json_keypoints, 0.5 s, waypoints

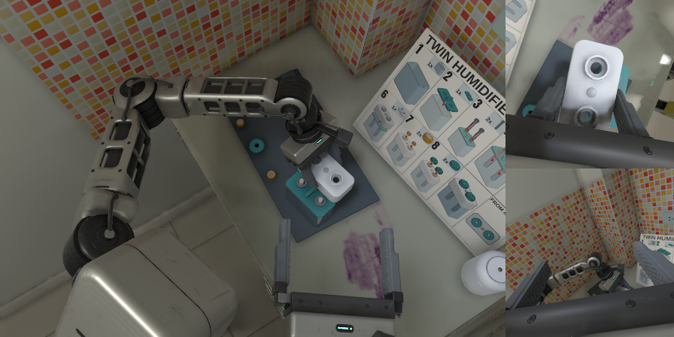R 363 80 544, 40 91 -10, 89 -41 -17, 110. L 469 270 160, 18 -43 -88, -93 -37 0, 59. Base. Camera 258 -7 1108, 8 34 -94, 93 -36 -5
{"right": {"points": [314.9, -29.3, 556.9, 304.9, 106.8, 555.4, 421.2, 53.1, 533.5]}, "left": {"points": [447.8, 322.3, 266.5, 432.0, 255.8, 160.2, 505.6, 285.2, 160.5]}, "base": [0.0, 0.0, 0.000]}

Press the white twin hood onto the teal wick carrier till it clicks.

{"right": {"points": [315.0, -29.2, 556.9, 305.0, 106.9, 555.4, 421.3, 53.0, 533.4]}, "left": {"points": [410.8, 307.9, 245.3, 399.4, 242.4, 139.6, 463.8, 268.0, 139.5]}}
